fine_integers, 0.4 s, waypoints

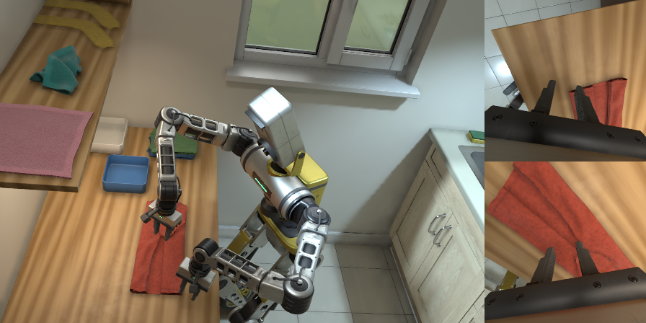R 436 -87 896, 6 -2 -100, 48 -88 5, 36. L 455 165 887, 17 -6 -98, 59 -79 16, 34. Base. Camera 933 944 2226, -47 -61 -64, -85 50 14
43576,-8679,89597,30102,7634,811,3600,45475,16489,88684,28585,9654,2215,3368,0,0,0

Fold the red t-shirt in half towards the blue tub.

47949,-6760,89194,30733,3017,1241,3600,45570,14480,87461,29434,4549,3146,3367,-5,-15,3
